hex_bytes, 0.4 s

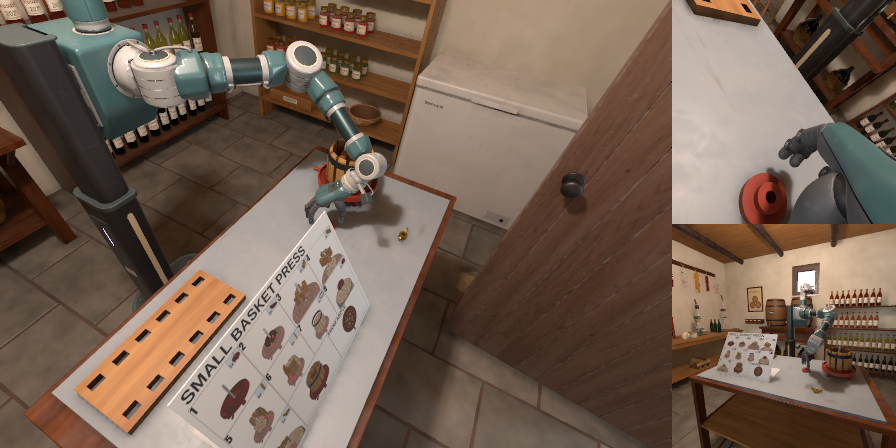R 29 695 678, -2 100 0, -100 -2 -4, 74, tips 15 3 125, 24 92 126, 6 92 126, -10 41 66, -22 39 59. Base. Camera 1549, 6 72 69, 100 -8 0

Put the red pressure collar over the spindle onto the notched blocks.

8007E28C08008008003AE800800800800800800800800800800800800800800800800800800
